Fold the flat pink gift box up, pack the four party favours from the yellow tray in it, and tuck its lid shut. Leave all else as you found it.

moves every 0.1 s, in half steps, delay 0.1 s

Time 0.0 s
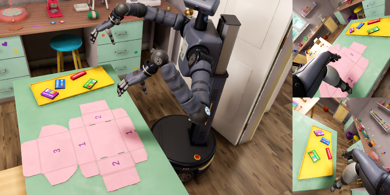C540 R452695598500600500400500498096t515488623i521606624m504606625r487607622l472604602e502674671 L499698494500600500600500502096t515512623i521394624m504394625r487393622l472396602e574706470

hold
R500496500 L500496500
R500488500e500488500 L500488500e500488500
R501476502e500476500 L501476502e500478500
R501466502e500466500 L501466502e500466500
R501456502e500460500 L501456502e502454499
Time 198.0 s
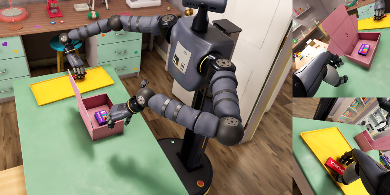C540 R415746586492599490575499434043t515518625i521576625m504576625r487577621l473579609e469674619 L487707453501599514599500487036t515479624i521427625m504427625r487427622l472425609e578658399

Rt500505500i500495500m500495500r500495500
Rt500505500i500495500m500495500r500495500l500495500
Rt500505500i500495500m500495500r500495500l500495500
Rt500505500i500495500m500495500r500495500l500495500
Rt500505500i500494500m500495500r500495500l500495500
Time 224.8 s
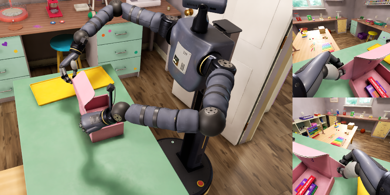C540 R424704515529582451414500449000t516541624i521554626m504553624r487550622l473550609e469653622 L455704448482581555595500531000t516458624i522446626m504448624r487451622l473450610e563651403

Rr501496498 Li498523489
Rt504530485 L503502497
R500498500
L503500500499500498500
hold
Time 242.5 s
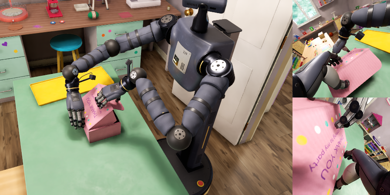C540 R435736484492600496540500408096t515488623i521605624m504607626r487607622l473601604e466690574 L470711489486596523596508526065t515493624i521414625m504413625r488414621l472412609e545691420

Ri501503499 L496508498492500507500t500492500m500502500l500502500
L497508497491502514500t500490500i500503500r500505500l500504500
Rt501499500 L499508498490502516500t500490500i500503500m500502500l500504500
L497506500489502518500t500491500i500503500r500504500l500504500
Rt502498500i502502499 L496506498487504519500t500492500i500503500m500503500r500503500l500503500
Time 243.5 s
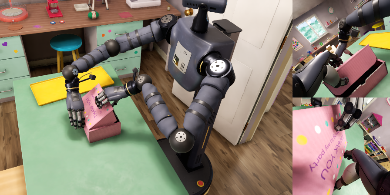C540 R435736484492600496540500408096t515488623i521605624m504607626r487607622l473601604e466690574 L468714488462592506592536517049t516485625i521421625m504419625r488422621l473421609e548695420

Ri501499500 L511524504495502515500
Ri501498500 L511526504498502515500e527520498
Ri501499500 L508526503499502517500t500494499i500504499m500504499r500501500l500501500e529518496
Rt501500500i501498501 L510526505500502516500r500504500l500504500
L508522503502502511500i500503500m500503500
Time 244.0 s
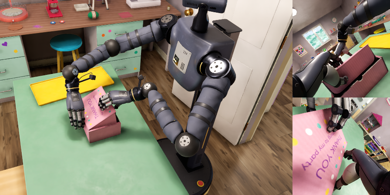C540 R435736484492600496540500408096t515487623i521601625m504607626r487607622l473601604e467690574 L470720489450586504586549514044t516481624i521422625m504421625r488423621l473421609e554700420

Ri501497501 L505516503t500495499i500504500m500502500r500504500l500503500
Lt500495500
Rt501501500 L501506502r499500500l500501500
Ri501498501 L500504500
hold
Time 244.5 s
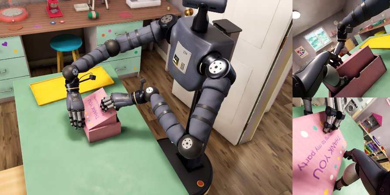C540 R435736484492600496540499408096t516488623i521599626m504607626r487607622l473601604e467690574 L471722490447584505584552513044t515481624i521422625m504422625r487425621l473425609e558703420

Ri501497501 Lr500501500
hold
Ri501498500 Lt500496499i500503500
Lt500497499m500501500
Rt501500500 Lt500498500i500502500
Rt501501499 Li500503500
Rt501502500i501499501 Lt501494500i500504500
Rt501503500i501498501 Lt501493499
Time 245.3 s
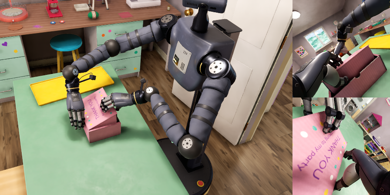C540 R435736484492600496540499408096t516489623i521598626m504607626r487607622l473602604e467690574 L471722490447584505584552513045t515483624i521422625m504422625r487426621l473425609e558703420

Rt499499501 Lt500494499
Ri502497500 Lt500496499i500503499
Rt500498500i502499500 Lt500497500i500502500
Lt500497500
Lt500494500i500503500
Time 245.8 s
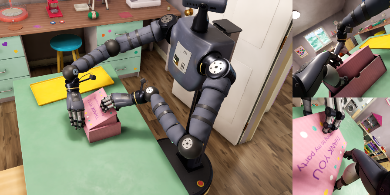C540 R435736484492600496540500408096t515488623i521598626m504607626r487607622l472602604e467690574 L471722490447584505584552513045t516482624i521422625m504422625r487426621l473425609e558703420

hold
Lt500495499
Ri501498500 Lt500496499
Lt500498500i500502500r500499500
Ri501498501 Lt500497500
Rt501500499 Lt500495500i500503500
Ri501498501
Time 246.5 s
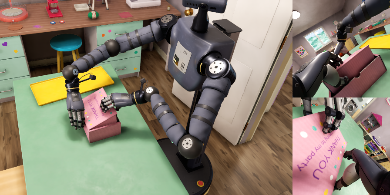C540 R435736484492600496540500408096t515489623i521598626m504607626r487607622l472602603e467690574 L471722490447584505584552513045t516483625i521422626m504422625r487425621l473425609e558703420

Rt501501500 Lt500496499
Rt500499501 Lt500497499i500502499
Rt500500501i501498500
Rt500499500 L498502501500500497500t500494500i499503500r500501500
Ri501499500 L500500500502498487500t500492500i499504500
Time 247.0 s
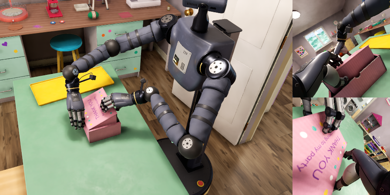C540 R435736483492600496540500408096t515488623i521597626m504607626r487607622l472602603e467690574 L471722490447585505584552513046t516483624i521422625m504422625r487425621l473425609e558703420

L500498500506496479500t500495500i500503500
Ri501498501 L504500502509496476500t500499500i500501500m500501500r501500500
L508504503512496474500t500500499i501500499m500501500r500499500
Ri501498501 L508508503515496471500t500502500i500498500m500499500r500498500l500498500
L510510505515496471500t500502500i500500499m500502500r500501500l500499500
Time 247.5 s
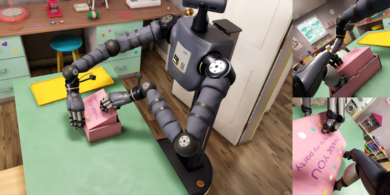C540 R435736483492600496540500408096t515488623i521598626m504607626r487607622l472603603e467690574 L473722490463592510592535519047t516482624i521421625m504419625r487423622l473425609e554701420

Ri500498500 L510512505515496471500t500503500i500498500m500501500r499500500l500498500e486488499
Ri500499500 L508516503514496474500t500504500i500497500m500500499r500499500l500496500e489488499
L505516503513498475500r500498499
L504516502511500477500
Ri501500500 L503516500510500481500
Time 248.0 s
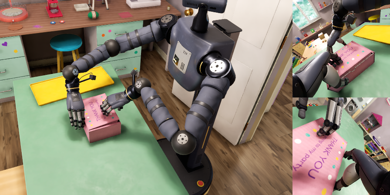C540 R436736484492600496540500408096t515488623i520598626m504607626r487607622l472603603e467690574 L475725491485597521597510524055t516487624i521418625m504417625r487417621l473421609e550698420

L501516502508500485500r500503500
L501514502508500491500r500504500
L501510502m500501501r500505501
Lr500505501
Ri501499500 Lm500501500r499506501
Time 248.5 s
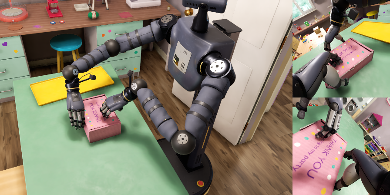C540 R436736484492600496540500408096t515488623i520599626m504607626r487607622l472603603e467690574 L475727491493596526597501525055t516488625i521418625m504417625r488417621l473420609e550698420

hold
Lr499506500
Rt500500499i501498501 L504510502r500506500
Ri501497501 Lr500507500
Rt500499500
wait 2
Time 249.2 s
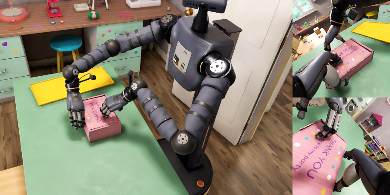C540 R436736484492600496540500408096t515487622i521598626m504607626r487607622l472603603e467690574 L475727491492596525597501524055t516488625i521418625m504418625r487419621l473420609e550698420

Lr499506501
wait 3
Ri502499500 Lr500506500
hold
hold
Ri501498501
hold
Ri501497501
hold
Ri500497500 Lr499506499
Ri500498500
hold
Ri501498501
Ri501497501 Lr500503501
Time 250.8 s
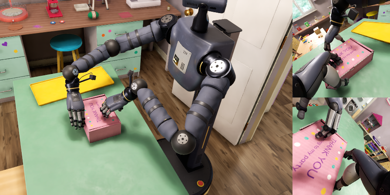C540 R436736484492600496540500408096t515487623i521597626m504607626r487607622l472603603e467690574 L475727491492596525597501524055t516488625i521418625m504418625r487422621l473420609e550698420

Ri501497501
Ri501498500 Lr500502501
hold
Ri501499500 Lt500502499i500499500m500499500r499500501l500498500
R497496500i501498501 L501504502t500510500i500491500m500490500r499489501l500490500
R493490498i501497501 L501496502t499519500i500482500m500482500r500479501l500484497
R486476499i501497501 L502482496503502497500t500522499i500479499m500479500r500474501l500482494
R480460502i500504499 L502466487502504499500t500515498m500485500r501475498
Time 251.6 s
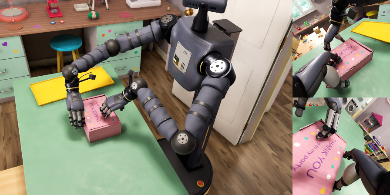C540 R435735484492600497540500409096t515487623i521595627m504607626r487607622l472603603e466689573 L476727491493596526597500524074t516497625i521408626m504409625r487414622l473410609e550698420

R479442516i500510498 L506458468499506498500r501487498
R482432531i499511497 L515460447497512500500r500497499l499493497
R487434549499506498500 L519464428496516501500
R493442556499512496500 L521468415494518500500
R501458565499520496500i500503499e495490576 L521470412493518498500r500501500
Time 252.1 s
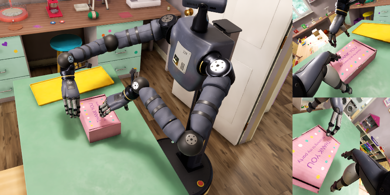C540 R430720490492600496539499408096t515487623i521603625m504607626r487607622l472603603e464683578 L478717480496597524599500516096t516512623i521394624m504394625r487392621l472397603e556690413

R508474573498526494500e504500592 L521472412493520498500
R513484579496532490500e512504599 L520472413494520500500
R515486577496534490500 L521472418494518500500
R516486576496534490500 L517478435494514500500
R516488576496534490500 L512486453497510500500
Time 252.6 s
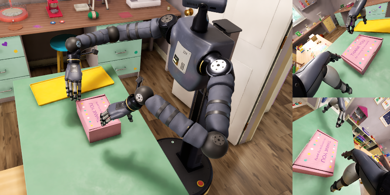C540 R432713509497600495515495401096t515487623i521606624m504607626r487607622l472603603e465682602 L484709457501598519600500498096t515512623i521394624m504394625r487393621l472396602e574679403

R515488577498534491500 L504492475
R515486577496534493500
R513486576495532491500 L500500500
R512488572496530490500
R512490556499524493500
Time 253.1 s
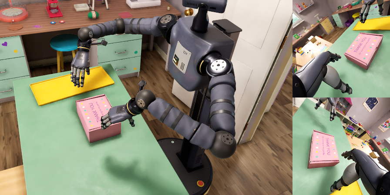C540 R437709530503600491483491402096t515487623i521606624m504607626r487607622l472603603e475680626 L486707450501598518600500494096t515512623i521394624m504394625r487393621l472396602e578677402

R509494537499518496500
R504498520
hold
hold
hold
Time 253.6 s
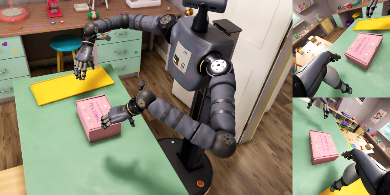C540 R439707539505599489469491405096t515487623i521606624m504607626r487607622l472603603e481677635 L486707450501598518600500494096t515512623i521394624m504394625r487393621l472396602e578677402

hold
hold
hold
hold
hold
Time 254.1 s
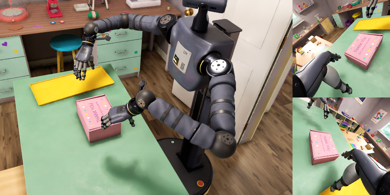C540 R439708539505599489469491405096t515487623i521606624m504607626r487607622l472603603e480677635 L486707450501598518600500494096t515512623i521394624m504394625r487393621l472396602e578677402

hold
hold
hold
hold
hold
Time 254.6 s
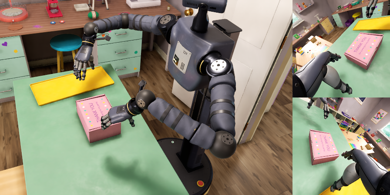C540 R439708539505599489469491405096t515487623i521606624m504607626r487607622l472603603e480677635 L486707450501598518600500494096t515512623i521394624m504394625r487393621l472396602e578677402

done
